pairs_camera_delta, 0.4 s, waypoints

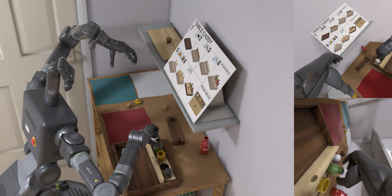R 48 206 1869, 64 45 62, -27 -63 73, 30, tips 15 16 124, 15 78 125, 6 43 74, -10 41 65, -21 39 59. L -115 -168 1872, 24 76 60, -97 12 23, 96, tips 15 12 123, 21 -106 124, 4 -106 125, -13 -107 122, -28 -104 102. Base. Camera 1468, 2 -77 -64

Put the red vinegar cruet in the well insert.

R: position x=+2 y=-19 z=-17 rotation rx=+0.2 ry=+0.4 rz=-0.4 grip=+1 thumb thumb_x=+1 thumb_y=+0 thumb_z=+0 index index_x=+0 index_y=+0 index_z=+0 middle middle_x=+0 middle_y=+0 middle_z=+0 ring ring_x=+0 ring_y=-1 ring_z=+1 little little_x=+0 little_y=+0 little_z=+0 | L: position x=+0 y=+0 z=+0 | base forward=+0 left=+0 turn_left=+0.0
